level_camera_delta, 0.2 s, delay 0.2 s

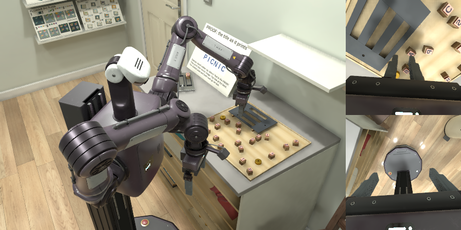R 40 774 662, 0 100 0, -39 0 -92, 110. L 288 924 1183, 0 100 1, -38 1 -93, 23. Base. Camera 1004, -3 62 79, 100 4 0

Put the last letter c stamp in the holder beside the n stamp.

R500500500500500500500 L554517402499551499500 B500500500
